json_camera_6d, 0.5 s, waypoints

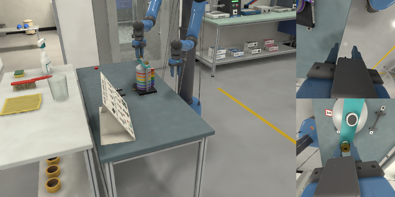R -63 -313 1790, 3 87 48, -76 33 -56, 28. L 200 -177 1766, 3 88 48, 90 -23 36, 44. Base. Camera 822, -2 -88 -48
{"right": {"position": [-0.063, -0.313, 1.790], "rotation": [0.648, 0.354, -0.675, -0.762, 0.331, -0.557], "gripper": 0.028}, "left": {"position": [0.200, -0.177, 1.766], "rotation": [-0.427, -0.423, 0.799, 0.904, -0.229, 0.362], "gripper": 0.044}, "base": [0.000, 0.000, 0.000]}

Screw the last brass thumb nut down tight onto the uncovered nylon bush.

{"right": {"position": [-0.061, -0.311, 1.784], "rotation": [-0.371, 0.453, -0.811, -0.928, -0.163, 0.334], "gripper": 0.022}, "left": {"position": [0.200, -0.175, 1.765], "rotation": [-0.427, -0.425, 0.798, 0.904, -0.230, 0.361], "gripper": 0.044}, "base": [0.000, 0.000, 0.000]}
